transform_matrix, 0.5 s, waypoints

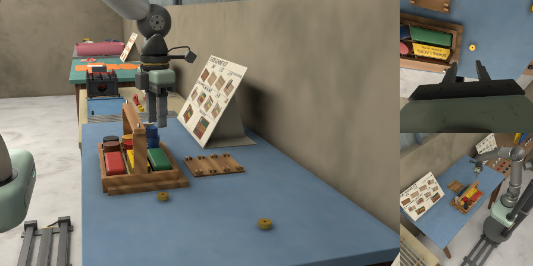R 442 -3 195, 0 0 -100, 26 -96 0, 44. Base. Camera 286 -946 441, 26 92 -28, 96 -27 0
matrix: 0.965 0.264 0.000 0.442 0.264 -0.965 0.001 -0.003 0.000 -0.001 -1.000 0.195; gripper: 0.044
base: 0.000 0.000 0.000

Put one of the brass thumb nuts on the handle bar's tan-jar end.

matrix: 0.871 0.492 0.003 0.446 0.492 -0.871 -0.002 -0.030 0.002 0.003 -1.000 0.120
